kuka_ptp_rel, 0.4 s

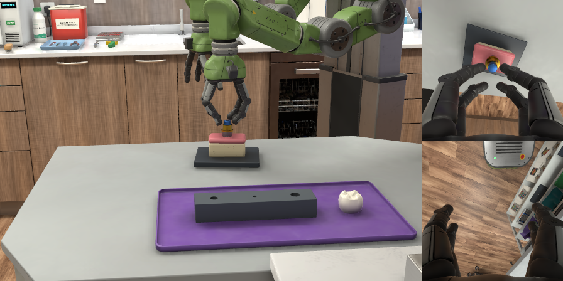R joints -9 -59 95 77 119 149 38, 357 -153 108, 0 0 -100, 0 100 0, 126, tips 18 -74 147, 18 74 147, -18 74 147, -18 -74 147. L joints 1 -22 83 52 61 -149 -137, 477 204 102, 0 0 -100, 96 -30 0, 23, tips 18 19 147, 18 -20 146, -18 -15 145, -18 15 145. Torso joints 768. Base. Camera 1073 1292 449, -43 -85 -31, -89 46 -1

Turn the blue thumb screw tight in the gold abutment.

R: PTP_REL {A1 0.00, A2 -0.04, A3 0.00, A4 0.05, A5 0.00, A6 0.00, A7 0.00}
L: PTP_REL {A1 0.27, A2 1.29, A3 6.40, A4 -11.85, A5 -7.09, A6 8.79, A7 40.39}
L: GRIP(23.2)
L: SET_middle({middle_x 0.0, middle_y -1.2, middle_z 0.2})
L: SET_ring({ring_x 0.0, ring_y 1.2, ring_z 0.2})
